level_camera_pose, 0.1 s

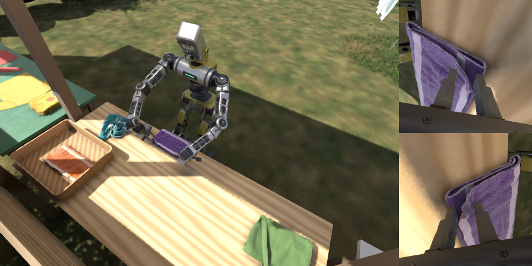R -266 1090 887, 47 87 17, 48 -41 77, 26. L -40 1090 742, -9 86 51, -49 41 -77, 26. Base. Camera 1936, 4 75 66, 100 -6 0
R433772472547587517548459577026 L490772435491586551451541423026 B500500500

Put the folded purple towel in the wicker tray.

R431768471547587517548459577030 L491768432491586551451541423030
